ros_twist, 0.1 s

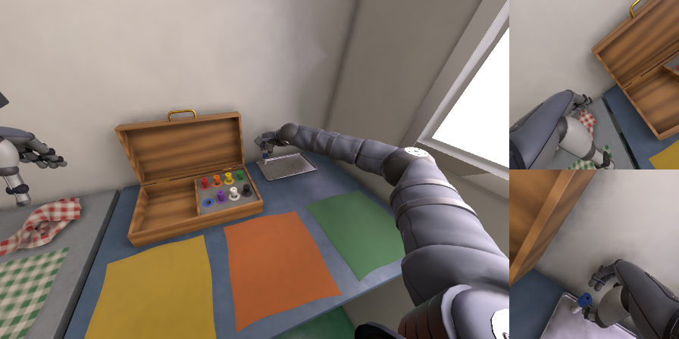R 736 -304 71, 30 0 -95, 95 -1 30, 33, tips 15 23 124, 23 71 125, 7 71 126, -10 41 66, -21 39 60. L 519 279 255, 0 0 -100, -100 0 0, 96, tips 15 12 123, 21 -106 124, 4 -106 125, -13 -107 122, -28 -104 102. Base. Head -20 37. Camera 132 -30 474, 75 -27 -61, -34 -94 0

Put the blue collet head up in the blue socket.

right_twist: {linear: {x: 0.005, y: -0.003, z: -0.051}, angular: {x: 0.00, y: 0.00, z: 0.00}}
right_gripper: {position: 0.033}
right_thumb: {thumb_x: 0.000, thumb_y: 0.000, thumb_z: 0.000}
right_index: {index_x: 0.000, index_y: 0.000, index_z: 0.000}
right_middle: {middle_x: 0.000, middle_y: 0.000, middle_z: 0.000}
right_ring: {ring_x: 0.000, ring_y: 0.000, ring_z: 0.000}
right_little: {little_x: 0.000, little_y: 0.000, little_z: 0.000}
left_twist: {linear: {x: 0.000, y: 0.000, z: 0.000}, angular: {x: 0.00, y: 0.00, z: 0.00}}
left_gripper: {position: 0.096}
left_thumb: {thumb_x: 0.000, thumb_y: 0.000, thumb_z: 0.000}
left_index: {index_x: 0.000, index_y: 0.000, index_z: 0.000}
left_middle: {middle_x: 0.000, middle_y: 0.000, middle_z: 0.000}
left_ring: {ring_x: 0.000, ring_y: 0.000, ring_z: 0.000}
left_little: {little_x: 0.000, little_y: 0.000, little_z: 0.000}
cmd_vel: {linear: {x: 0.000, y: 0.000}, angular: {z: 0.00}}
head: {pan: 0.00, tilt: 0.00}
